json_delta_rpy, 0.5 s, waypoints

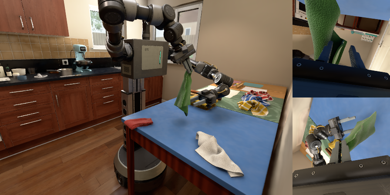R 506 -82 1170, 24 47 -85, -40 -75 -53, 4. L 527 -48 983, -36 -90 -24, 93 -37 0, 44. Base. Camera 905 -738 1266, -71 62 -33, 66 75 2

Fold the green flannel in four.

{"right": {"position": {"x": 0.0, "y": -0.2, "z": 0.1}, "rotation": {"roll": 0.0, "pitch": -0.1, "yaw": 0.2}, "grip": 0.00}, "left": {"position": {"x": -6.0, "y": -18.0, "z": 2.9}}}
